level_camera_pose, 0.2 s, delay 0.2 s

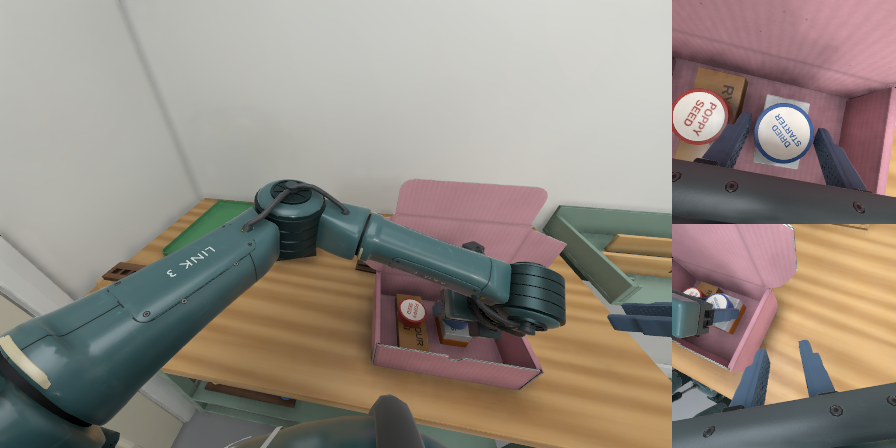R 420 300 182, -26 79 56, 91 0 42, 33. L 241 412 257, 8 89 45, 99 -1 -16, 68. Base. Camera 474, 0 60 80, 100 0 0
R605575295474579556591500542033 L560603314508589545599499484068 B500500500

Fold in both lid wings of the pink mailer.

L559594314508589544599499484068
